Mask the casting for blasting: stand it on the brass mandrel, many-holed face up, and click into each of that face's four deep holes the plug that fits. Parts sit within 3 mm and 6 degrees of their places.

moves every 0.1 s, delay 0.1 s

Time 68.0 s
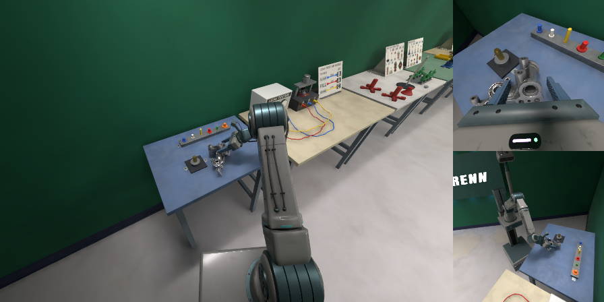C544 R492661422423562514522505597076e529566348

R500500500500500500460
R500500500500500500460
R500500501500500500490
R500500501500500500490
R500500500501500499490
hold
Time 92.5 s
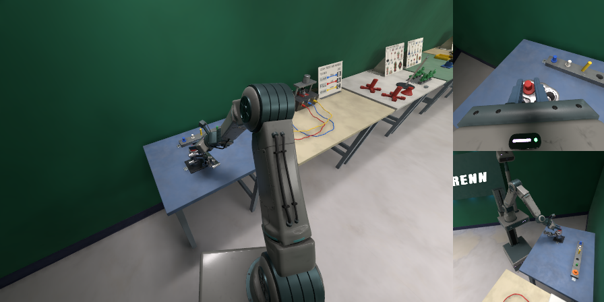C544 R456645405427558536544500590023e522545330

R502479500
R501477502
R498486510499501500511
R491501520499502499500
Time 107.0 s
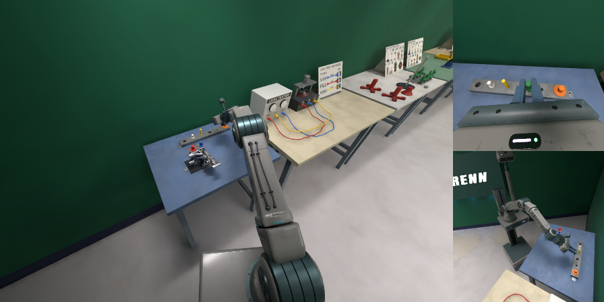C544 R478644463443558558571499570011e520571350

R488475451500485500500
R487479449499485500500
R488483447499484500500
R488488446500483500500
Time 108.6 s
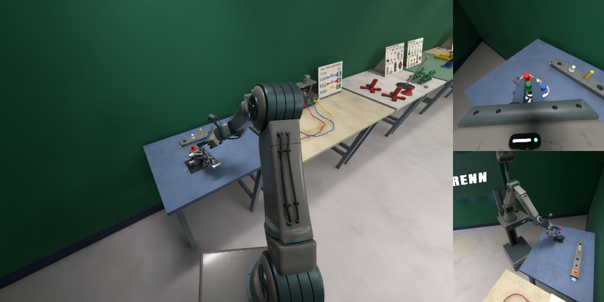C544 R465639405420558517520499598011e526546332

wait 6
R500504500
R500507500
R499509500
R500508500
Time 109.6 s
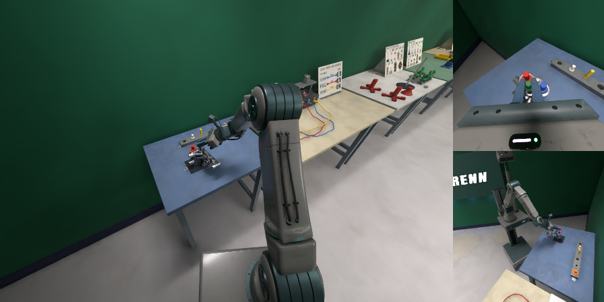C544 R464641405420558517520499598012e526547333

R500508500
R500509500
R500510500e496505505
R500511500
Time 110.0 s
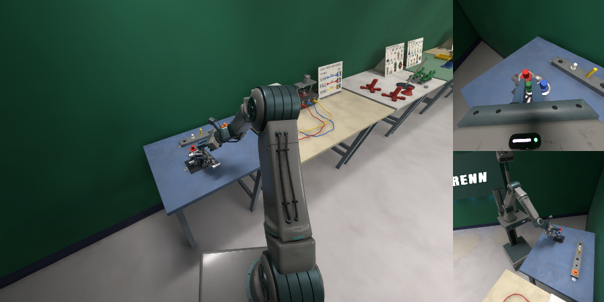C544 R464645405420558517520499598012e526549335

R500509500
R501507500
hold
R500505499
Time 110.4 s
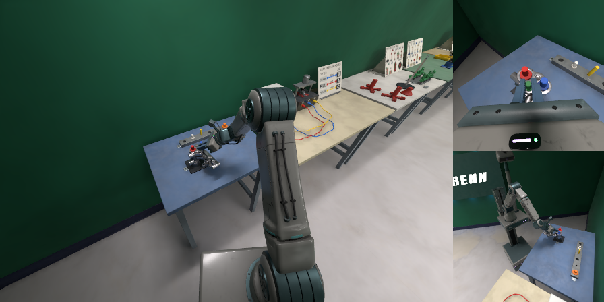C544 R464647405420557517520499598012e525550336

R500502499
R500499499
hold
hold
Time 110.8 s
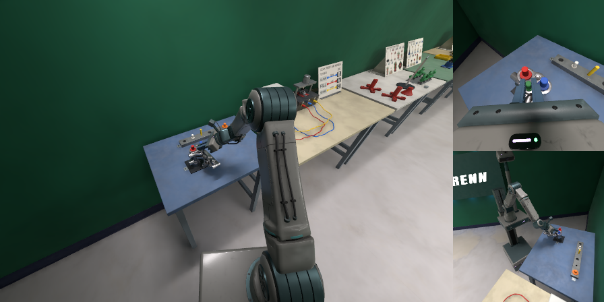C544 R464647405420557517520499598012e526550335

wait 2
R501499499500500500510
R501498499500500500508
R501499500
hold
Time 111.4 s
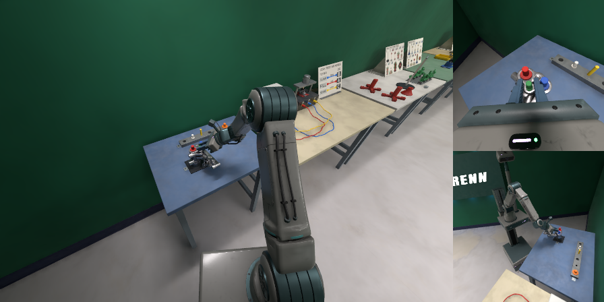C544 R464646405420557517520499598020e526549335

R500496500
R501487499
R503479501
R503475504500501500500
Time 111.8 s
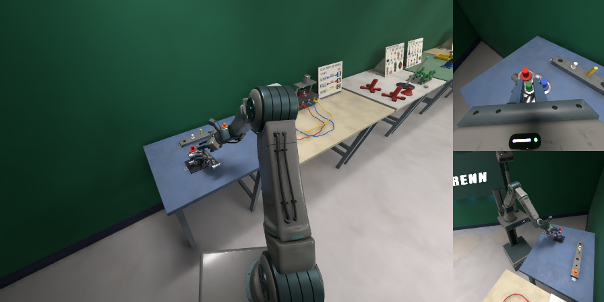C544 R465642405420557517520499598020e526547333

R502478514500505500515
R499486528500509500500
R497496542499513499500
R495503551499516499500
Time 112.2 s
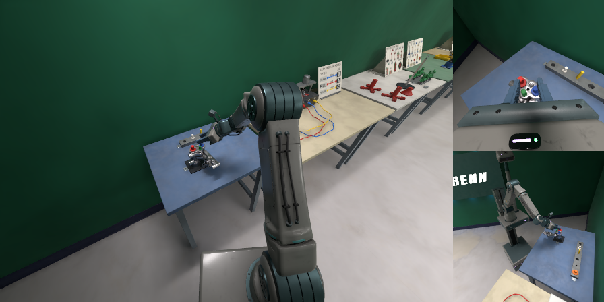C544 R465635415423558526531500595035e524547333

R495508554499518499500
R495513554500518500500
R496519553500517500500
R496524551500517499500
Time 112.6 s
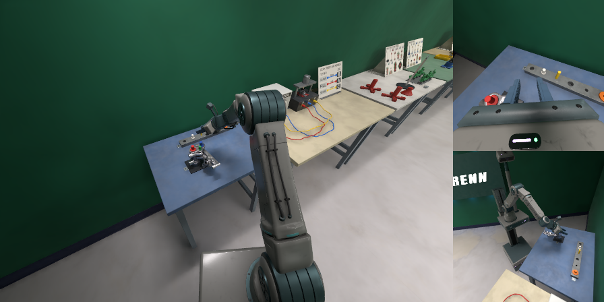C544 R463639435430559541551500586035e519557341

R497527547500516499500
R497528543500515500500
R498527537500513500500
R497523529500510500500
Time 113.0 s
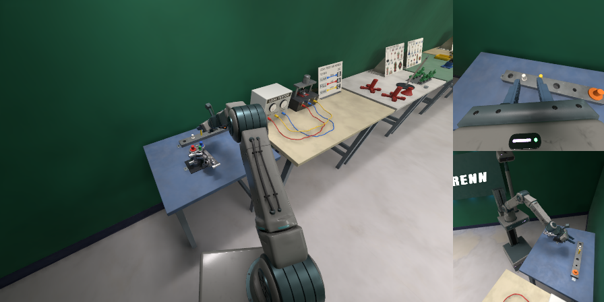C544 R461652456442560555570501572035e512573349

R498516521501507499500
R500510514501505499500
R500505508500503500500
hold
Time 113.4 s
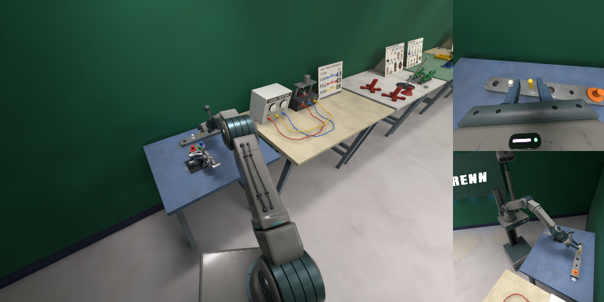C544 R461657462447561560575500567035e509580352

R500501501
hold
hold
hold
hold
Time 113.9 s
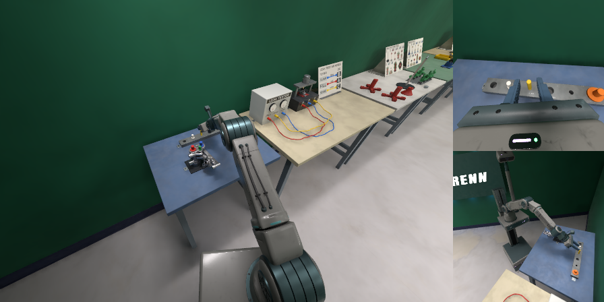C544 R461657463447561560575500566035e509581352

hold
R498506503
R495513505
R493518507
R493517507
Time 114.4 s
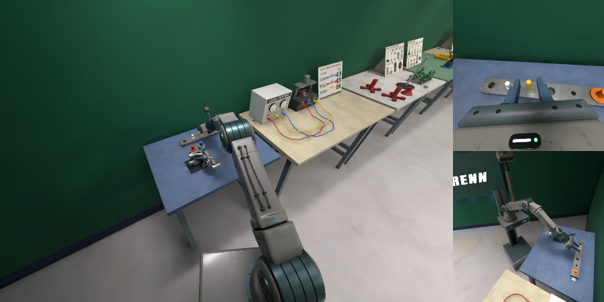C544 R459661464447561560575500566035e508586353

R495513505
R497508504
R499503502
hold
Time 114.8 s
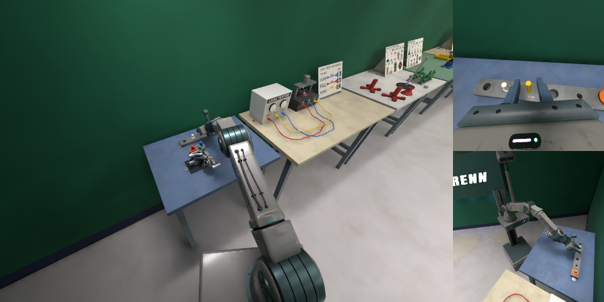C544 R457665466447561560575500566035e507591355

hold
R500500500500500500466
hold
hold
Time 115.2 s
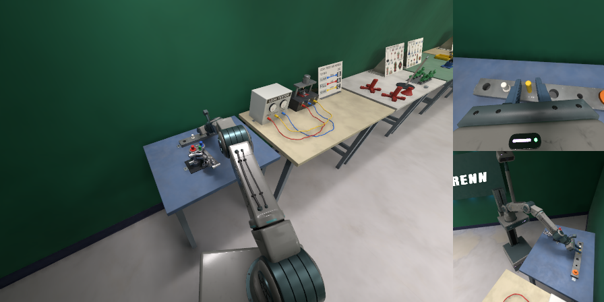C544 R457666466447561560575500566011e507591355

hold
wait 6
R500490500
R500479499
R500464493e496471488
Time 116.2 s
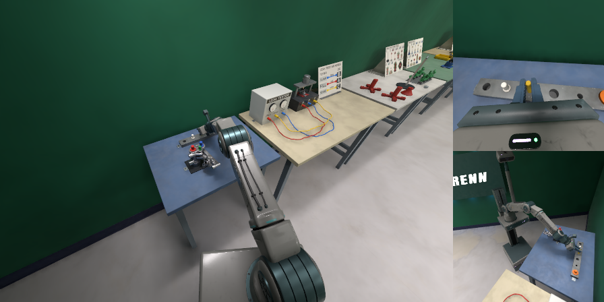C544 R457662466447561560575500566011e507588354

R501457484500499500500e498459484
R504459470500498500500e506448479
R505468458500497500500e514444475
R505474450500496500500e518446473
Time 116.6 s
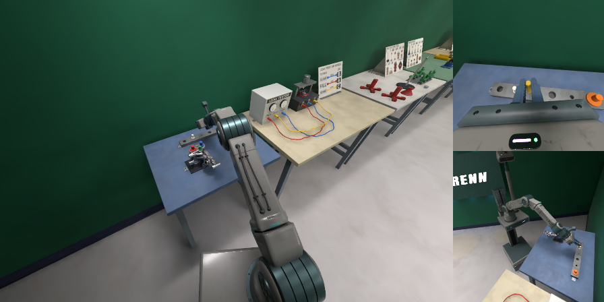C544 R458647457446560559574500567011e509568345

R505476447500496500500e518450471
R505478446500496501500e516455469
R505478447499496501500
R505478448499496500500
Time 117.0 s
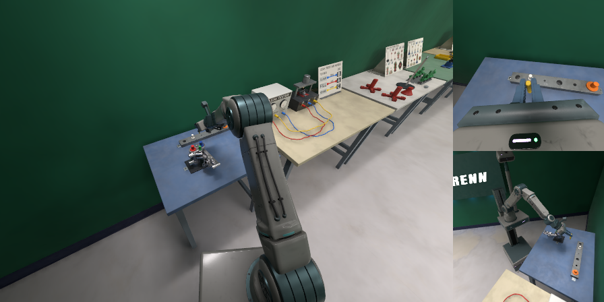C544 R460637435443559557570500571011e516549332

R504479449500496500500
R504482455500497500500
R504487463499497500500
R502499473
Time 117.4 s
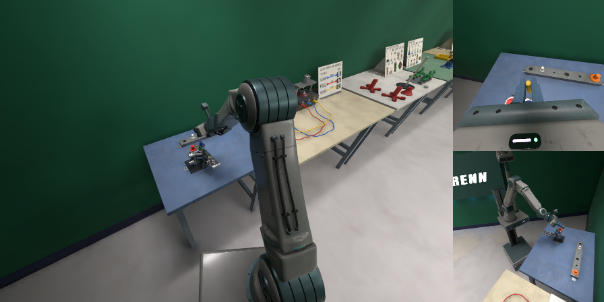C544 R462628416440559554567500574011e520537319

R501509482500498500500
R500514492
R500512498
R500507500
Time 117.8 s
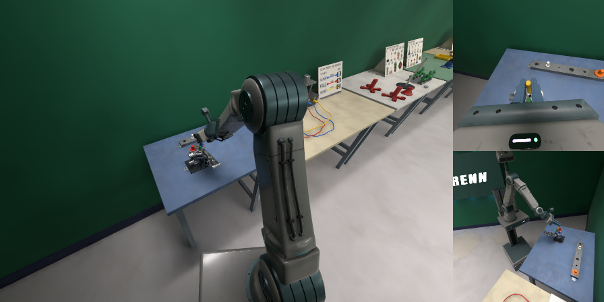C544 R463631409439559553565500576011e520536319

hold
hold
hold
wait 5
R500505499
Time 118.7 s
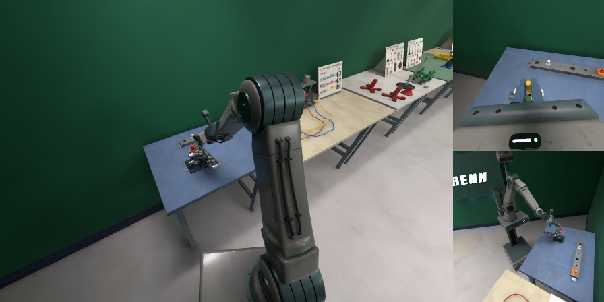C544 R463633409439559553565500576011e519537319

R500509499
R500511499
R500510499
R500509499
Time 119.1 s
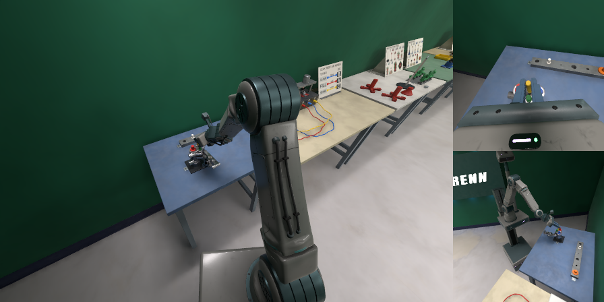C544 R463637409439559553565500576011e518538321

R499508500
R499510500
R500511500
R500510500
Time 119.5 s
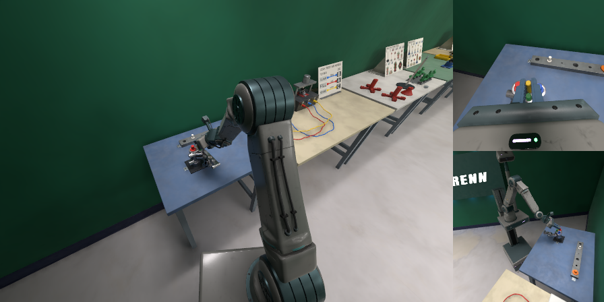C544 R462640409439559553565500576011e517540323

R500507499
R500506499499500500500
R500505499
R500502499
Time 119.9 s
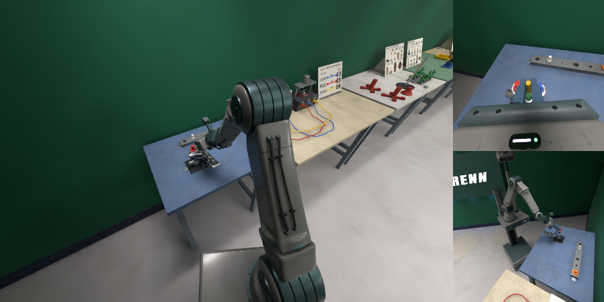C544 R462641409438558553565501576011e517540323

R500499499
hold
hold
R500499499500500500510
R500498499500500500508
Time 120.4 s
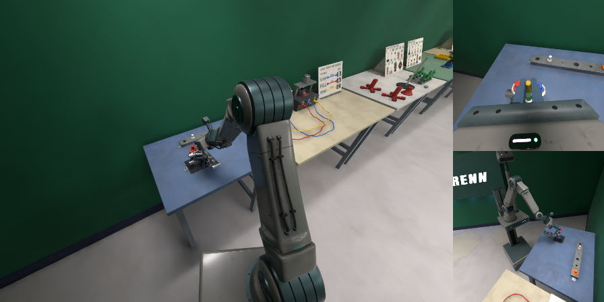C544 R462640409439559553566501576011e517540323

hold
hold
R501499500
R501493499
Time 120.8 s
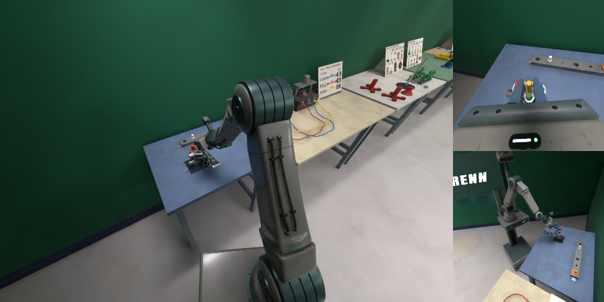C544 R462640409439559553566501576019e517540322

R503484498500500500540
R506470495500500500540
R511461491500500499531
R516460486
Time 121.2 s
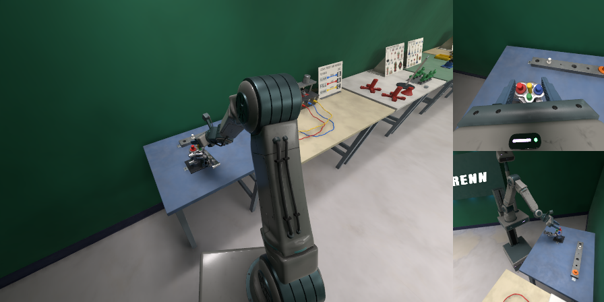C544 R464631407439559553566501575070e521534315

R519465483
R518473484
R515479488
R510486492
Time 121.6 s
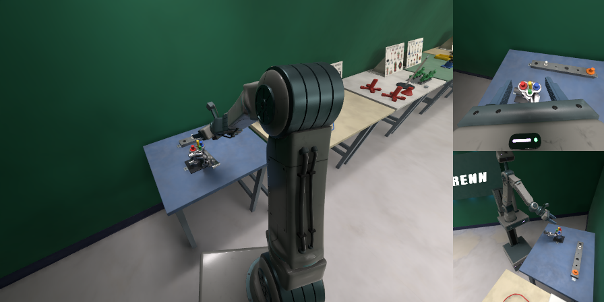C544 R472618401439559553566500575070e527527303

R505491495
R502496498
hold
hold
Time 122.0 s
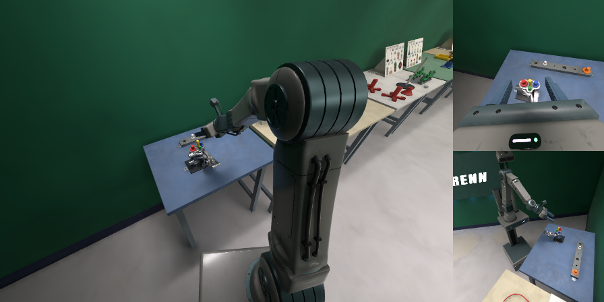C544 R474614399439559553566500576070e528526301

hold
hold
hold
hold
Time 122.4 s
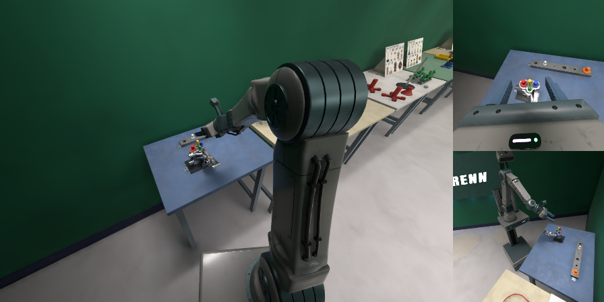C544 R474614399439559553566500576070e528526301

hold
hold
hold
hold
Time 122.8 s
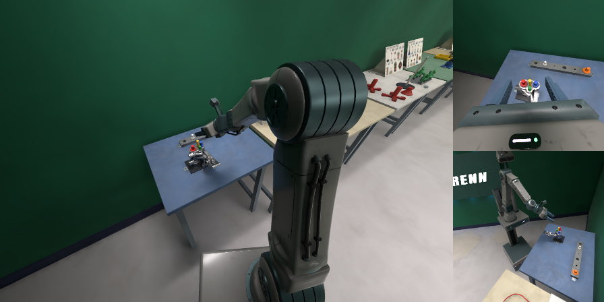C544 R474614399439559553566500576070e528526301

done
